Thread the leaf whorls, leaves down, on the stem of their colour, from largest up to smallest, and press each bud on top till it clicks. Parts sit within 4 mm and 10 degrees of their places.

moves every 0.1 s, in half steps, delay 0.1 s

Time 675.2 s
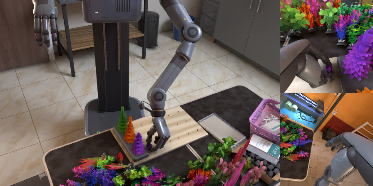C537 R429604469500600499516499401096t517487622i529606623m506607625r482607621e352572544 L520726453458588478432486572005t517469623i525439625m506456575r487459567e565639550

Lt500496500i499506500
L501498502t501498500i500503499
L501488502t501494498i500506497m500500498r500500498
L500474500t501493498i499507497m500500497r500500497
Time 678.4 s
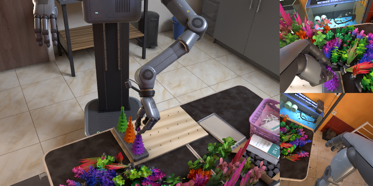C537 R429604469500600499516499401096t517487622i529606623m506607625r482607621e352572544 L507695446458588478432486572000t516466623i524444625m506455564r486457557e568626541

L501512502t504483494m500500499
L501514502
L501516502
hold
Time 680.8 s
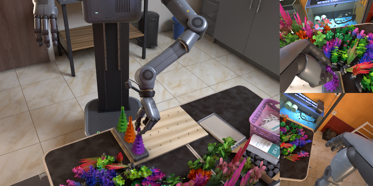C537 R429604469500600499516499401096t517487622i529606623m506607625r482607621e352572544 L507695446458588478432486572003t515468623i524442625m506455563r486457557e568625541

Lt501504500m500500506r500501505
L511498508t501502500i500497500m500500506r500501506
L530490518m500500505r500501505
L551478534t500504500i500496500m500501505r500501504
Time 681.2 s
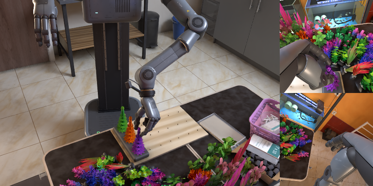C537 R429604469500600499516499401096t517487622i529606623m506607625r482607621e352572544 L508694447458588478432486572012t516473623i525433625m506455569r487459562e568625541

L566462553t500510500i501490499
L570450564t500515500i501486499r500500501e572450561
L565440569t500518500i501483500m500500501
L553444562
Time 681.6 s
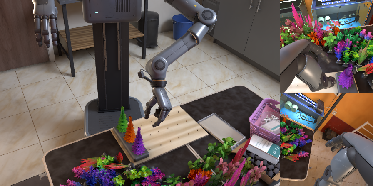C537 R429604469500600499516499401096t517487622i529606623m506607625r482607621e352572544 L520687457459588477432487572025t517482623i526425625m506456574r487460566e581619552

L539456547
L523474529
L509490511i500499500
hold
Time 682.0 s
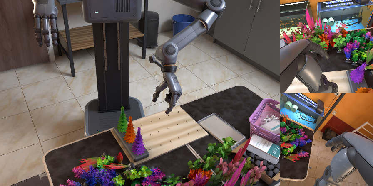C537 R429604469500600499516499401096t517487622i529606623m506607625r482607621e352572544 L529677467459588477432487572043t516495623i527413625m506456575r487460566e590610562

hold
L500500500
hold
hold
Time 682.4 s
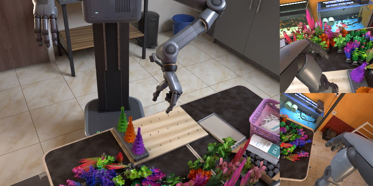C537 R429604469500600499516499401096t517487622i529606623m506607625r482607621e352572544 L529677467459588478432486572044t516495623i527413625m506456575r487460566e590609562

hold
hold
hold
hold
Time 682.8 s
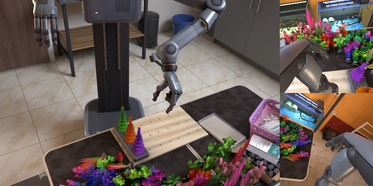C537 R429604469500600499516499401096t517487622i529606623m506607625r482607621e352572544 L529677467459588478432486572044t516495623i527413625m506456575r487460566e590609562

hold
hold
hold
hold
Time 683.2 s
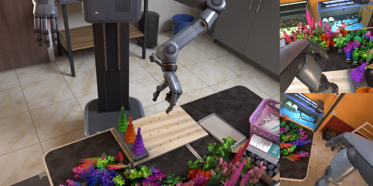C537 R429604469500600499516499401096t517487622i529606623m506607625r482607621e352572544 L529677467459588478432486572044t516495623i527413625m506456575r487460566e590609562

done
